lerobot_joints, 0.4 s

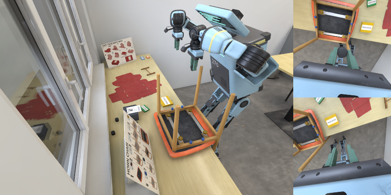R joints 139 40 -89 108 120 -102 73, 387 -169 469, 0 0 -100, -1 -100 0, 32. L joints 145 39 -98 108 123 -97 69, 389 163 467, 0 0 -100, 0 -100 0, 29. Torso joints 475. Base. Camera 797 988 945, -10 -78 -62, -98 17 -6
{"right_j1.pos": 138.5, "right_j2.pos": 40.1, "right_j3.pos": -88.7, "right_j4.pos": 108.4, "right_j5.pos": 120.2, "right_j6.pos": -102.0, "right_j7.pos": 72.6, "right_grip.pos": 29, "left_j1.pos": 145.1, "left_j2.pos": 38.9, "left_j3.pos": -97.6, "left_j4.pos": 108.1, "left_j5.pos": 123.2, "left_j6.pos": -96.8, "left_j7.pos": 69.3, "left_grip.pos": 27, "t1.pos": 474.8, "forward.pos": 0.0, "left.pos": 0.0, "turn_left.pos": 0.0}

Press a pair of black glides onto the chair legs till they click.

{"right_j1.pos": 138.5, "right_j2.pos": 40.0, "right_j3.pos": -88.7, "right_j4.pos": 108.4, "right_j5.pos": 120.1, "right_j6.pos": -102.0, "right_j7.pos": 72.6, "right_grip.pos": 29, "left_j1.pos": 145.1, "left_j2.pos": 39.0, "left_j3.pos": -97.7, "left_j4.pos": 108.0, "left_j5.pos": 123.1, "left_j6.pos": -96.9, "left_j7.pos": 69.2, "left_grip.pos": 0, "t1.pos": 474.8, "forward.pos": 25.8, "left.pos": -35.6, "turn_left.pos": 14.2}
